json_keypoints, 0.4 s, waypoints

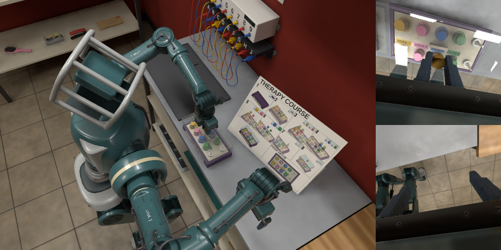R 321 -452 1048, 0 0 -100, 0 -100 0, 110. L 393 -53 911, 7 0 -100, 2 -100 0, 23. Base. Camera 20 -622 1937, 25 50 -83, 89 -45 0
{"right": {"points": [320.9, -452.5, 1168.1, 320.8, -387.5, 1048.1, 320.8, -517.5, 1048.1]}, "left": {"points": [383.8, -53.9, 1030.7, 393.1, -74.7, 910.9, 392.1, -32.2, 911.0]}, "base": [0.0, 0.0, 0.000]}

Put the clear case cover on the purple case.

{"right": {"points": [320.7, -452.5, 1168.2, 320.7, -387.5, 1048.2, 320.7, -517.5, 1048.2]}, "left": {"points": [395.0, -53.9, 1023.9, 398.7, -69.6, 903.9, 398.0, -36.9, 904.0]}, "base": [0.0, 0.1, 0.000]}
